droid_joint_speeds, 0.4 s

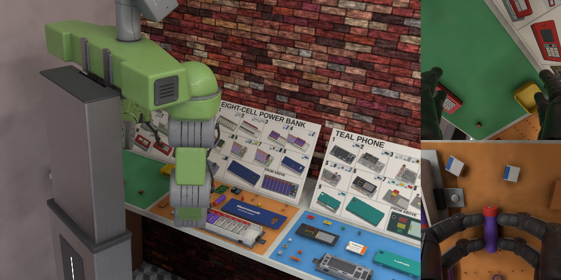R joints -50 -7 31 84 129 138 67, 320 105 4, -2 3 -100, -36 93 3, 14, tips 18 -14 130, 18 15 130, -18 15 131, -18 -15 130. L joints 45 -32 85 58 121 146 -127, 338 456 110, 0 0 -100, 92 -39 0, 126, tips 18 74 147, 18 -74 147, -18 -74 147, -18 74 147. Torso joints 714. Base. Camera -628 -1095 1029, 58 68 -45, 77 -64 4

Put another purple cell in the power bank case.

[0.00, 0.00, 0.00, 0.00, 0.00, 0.00, 0.00, 1.00, 0.000, 0.003, -0.004, 0.000, -0.012, -0.006, 0.000, -0.012, -0.008, 0.000, 0.012, -0.008, 0.00, 0.00, 0.00, 0.00, 0.00, 0.00, 0.00, 0.00, 0.000, 0.000, 0.000, 0.000, 0.000, 0.000, 0.000, 0.000, 0.000, 0.000, 0.000, 0.000, 0.000, 0.000, 0.000, 0.000]
